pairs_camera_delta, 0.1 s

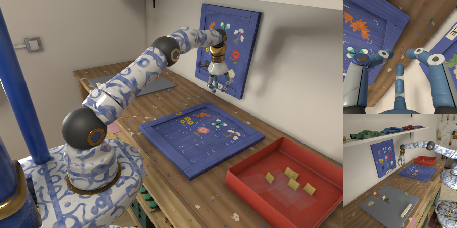R 226 -127 1083, 13 76 64, 81 -45 38, 28, tips 0 -22 146, 19 11 147, -19 11 146. Base. Camera 593, 3 -85 -53

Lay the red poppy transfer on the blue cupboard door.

position x=+0 y=+0 z=+0 rotation rx=+0.0 ry=+0.0 rz=+0.0 grip=+1 thumb thumb_x=+0 thumb_y=+1 thumb_z=+0 index index_x=+0 index_y=+0 index_z=+0 middle middle_x=+0 middle_y=+0 middle_z=+0 | base forward=+0 left=+7 turn_left=+0.0
